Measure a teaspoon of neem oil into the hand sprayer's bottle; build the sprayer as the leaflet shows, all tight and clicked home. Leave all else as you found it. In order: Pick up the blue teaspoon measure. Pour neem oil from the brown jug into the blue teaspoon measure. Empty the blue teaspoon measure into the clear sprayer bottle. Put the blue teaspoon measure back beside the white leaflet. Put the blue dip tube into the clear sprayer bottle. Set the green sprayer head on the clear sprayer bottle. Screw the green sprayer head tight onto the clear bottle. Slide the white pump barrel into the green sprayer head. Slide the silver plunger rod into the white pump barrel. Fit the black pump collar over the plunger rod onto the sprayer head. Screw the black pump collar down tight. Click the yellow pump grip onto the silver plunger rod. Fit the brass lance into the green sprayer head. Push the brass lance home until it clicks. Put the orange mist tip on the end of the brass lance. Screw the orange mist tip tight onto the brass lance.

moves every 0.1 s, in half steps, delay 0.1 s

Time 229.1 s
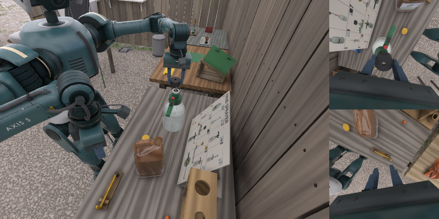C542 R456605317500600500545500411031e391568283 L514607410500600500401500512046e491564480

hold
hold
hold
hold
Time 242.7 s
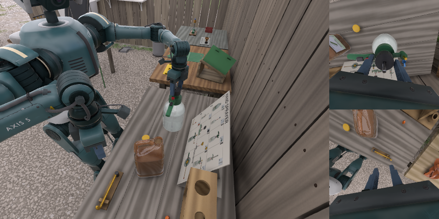C542 R456605317500600500545500411031e391568283 L516625418499600500561501579057e490578487

L500500500503388500500
L499500499500386500500
L500500500500388500500
L500500500501388501500e500498500
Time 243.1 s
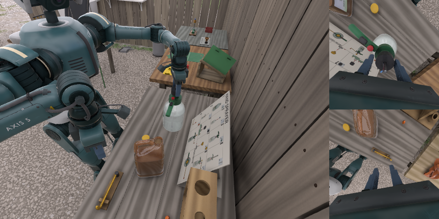C542 R456605317500600500545500411031e391568283 L516625418500600500473500596057e490579487

L500500500501386501500
L500500500501384501500
L500500500501386501500
L500500500501394501500
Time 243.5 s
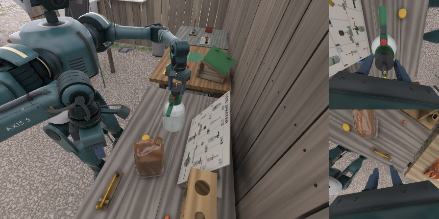C542 R456605317500600500545500411031e391568283 L516625418500600500411500546057e490579487

L500500500500430500500
hold
hold
hold
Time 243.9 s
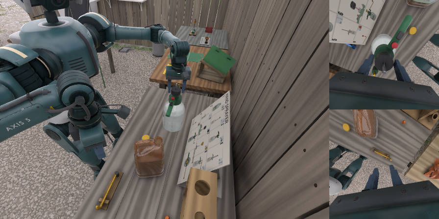C542 R456605317500600500545500411031e391568283 L516625418500600500400500497057e490579487

L500502500500500500460
L500500500500500500460
L500500500500500500460
L500500500500500500490
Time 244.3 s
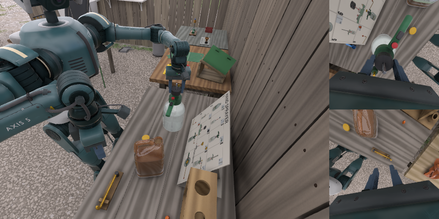C542 R456605317500600500545500411031e391568283 L516625418500600500400500497048e490579487

L500500500500500500490
L500500500500500500490
hold
hold
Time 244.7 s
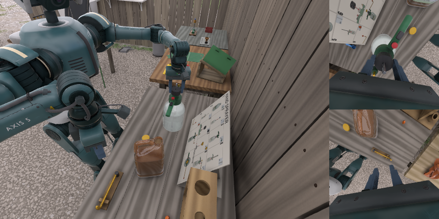C542 R456605317500600500545500411031e391568283 L516625418500600500400500497047e490579487

hold
hold
hold
L500500500500510500500
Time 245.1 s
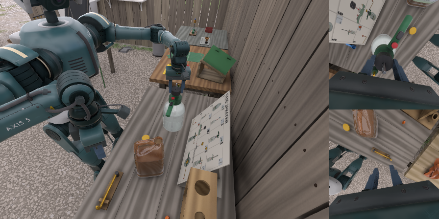C542 R456605317500600500545500411031e391568283 L516625418500600500400500497047e490579487

L500502500500544500500
L500504500500578500500
L500506500500596500500
L500506500499598499500
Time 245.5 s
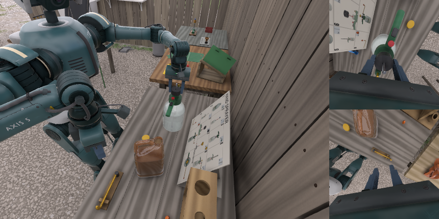C542 R456605317500600500545500411031e391568283 L516625418500600500403500526047e490579487

L500506500499600499500
L500506500499600499500
L501506501499598499500
L503506500499600499500
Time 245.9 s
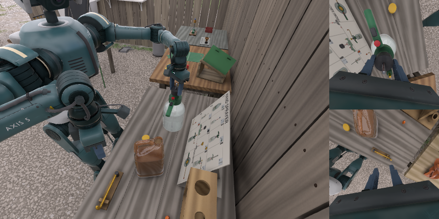C542 R456605317500600500545500411031e391568283 L516625418499600500444499583047e490579487

L503504500497600500500
L503504500496600499500
L501504499496600499500
L501506499496598499500
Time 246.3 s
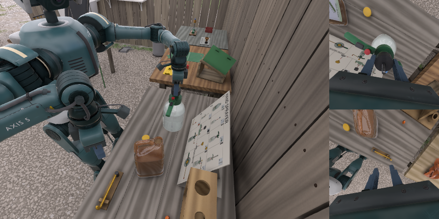C542 R456605317500600500545500411031e391568283 L516625418499600501512499599047e490578487

L501504499494600500500
L501504499496590502500
L503504497496566502500
L503504497496542502500
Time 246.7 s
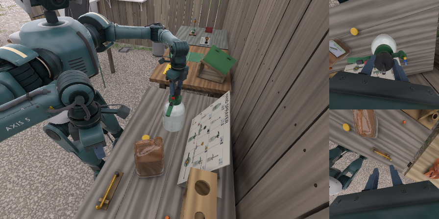C542 R456605317500600500545500411031e391568283 L516625419500600501573499569047e490578487

L501504499496534502500
L500506497497532503500
L500506497497532503500
L500506497497532503500
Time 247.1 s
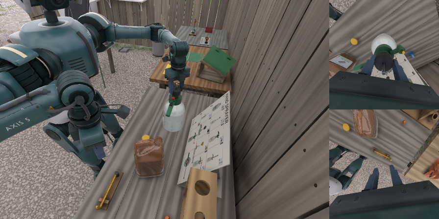C542 R456605317500600500545500411031e391568283 L516625419501600501589499546047e490578488

L500504497497542503500
L501504499497566503500
L501506499497590503500
L500506497497598503500
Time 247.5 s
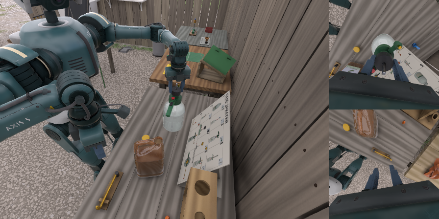C542 R456605317500600500545500411031e391568283 L516625419501600501599499514047e490578488

L500504497499598501500
L500504497499580501500
L500506497500556503500
L500506497500538503500
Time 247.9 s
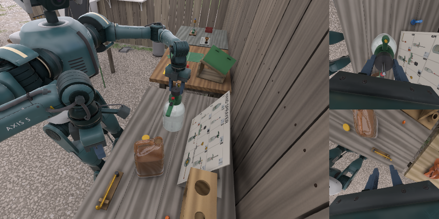C542 R456605317500600500545500411031e391568283 L516625419501600500589499455047e490578488

L500504497499534501500
L500504497499532501500
L500506497499532501500
L500506497500532500500
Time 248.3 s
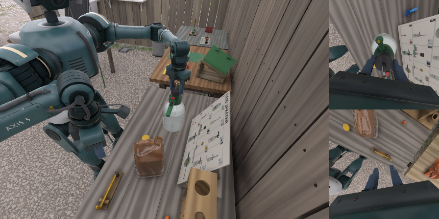C542 R456605317500600500545500411031e391568283 L517625419500600500571500430047e490578488

L500504497500552500500
L500504497500578500500
L500506497500594500500
L500506497500598500500
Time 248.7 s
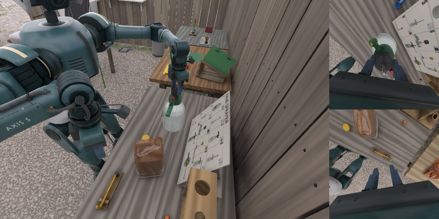C542 R456605317500600500545500411031e391568283 L517626418500600500540500408047e490578488

L500506497500600500500
L500504497500600500500
L499506499499600499500
L499506499497600500500
